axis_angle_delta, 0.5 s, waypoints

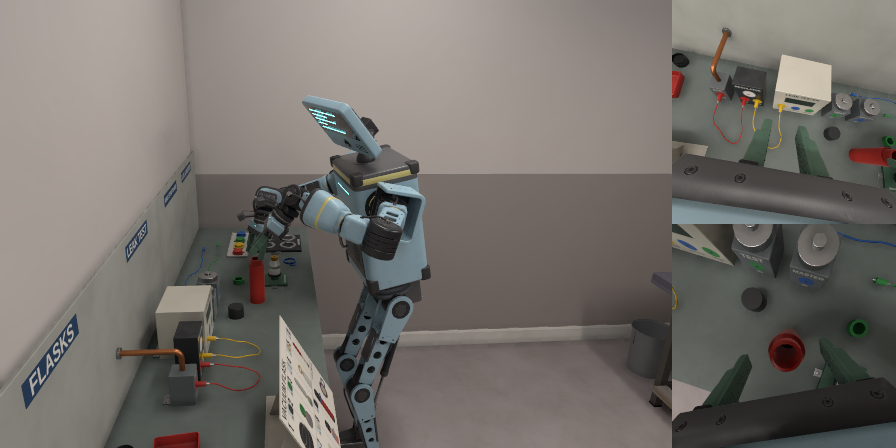R 442 -67 1007, 24 10 -96, 38 -92 0, 88. L 472 301 1174, 63 -11 -77, -17 -99 0, 31. Base. Camera 596 1825 1776, -23 -92 -32, -97 23 2

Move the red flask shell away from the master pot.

right position: -0.1 0.2 -7.9; rotation: -0.66 -0.37 -0.65 0.7
left position: 0.0 0.0 0.0
base: 0.0 0.0 0.0
